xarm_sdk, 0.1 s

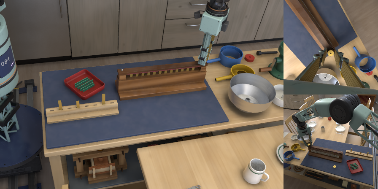R 1032 221 164, 0 0 -100, 21 98 0, 35. Base. Camera 1019 -1042 1081, -14 70 -69, 96 27 8
arm.set_servo_cartesian([1031.7, 220.9, 164.1, 179.8, -0.2, 167.8])
arm.set_gripper_position(170)
base.move(0.0, 0.0, 0.0)

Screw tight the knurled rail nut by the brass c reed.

arm.set_servo_cartesian([1031.7, 221.0, 164.9, 179.7, 0.0, 189.0])
